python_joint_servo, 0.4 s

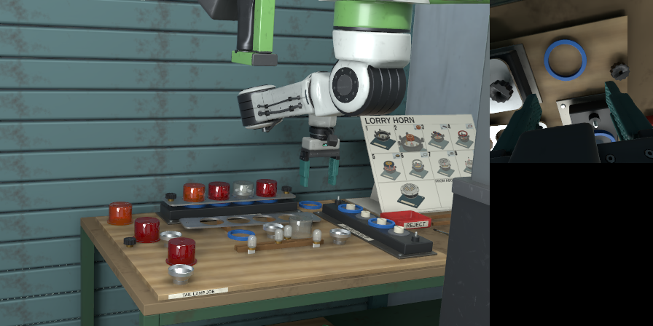R joints -13 76 83 66 -74 -90 -52, 871 -234 92, 1 0 -100, 0 -100 0, 80. Torso joints 483. Base. Camera -745 737 511, 89 -41 -20, -41 -91 5
arm.servo_j([-0.223, 1.321, 1.452, 1.149, -1.291, -1.569, -0.908])
arm.gripper.move(0.080)
torso.move(0.483)
base.move(0.000, 0.000, 0.000)

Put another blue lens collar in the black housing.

arm.servo_j([-0.181, 1.311, 1.435, 1.003, -1.279, -1.539, -0.805])
